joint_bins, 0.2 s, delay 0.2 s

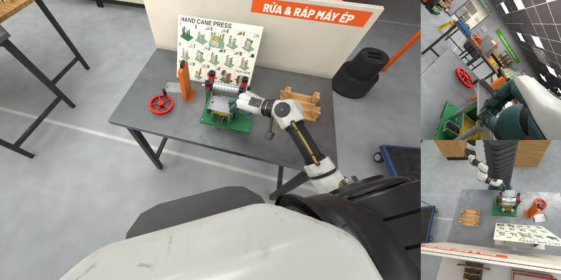R joints -3 33 110 77 -48 -61, 477 -228 154, 50 26 -83, 46 73 50, 0, tips 14 42 123, 24 52 125, 6 55 125, -10 43 55, -22 42 51. Torso joints 448. Base. Camera 55 -21 733, 47 -12 -87, -25 -97 0

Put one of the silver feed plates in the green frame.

128 126 124 129 128 123 0 128 128 128 128 128 128 128 128 128 128 128 128 128 128 128 128 128 128 128
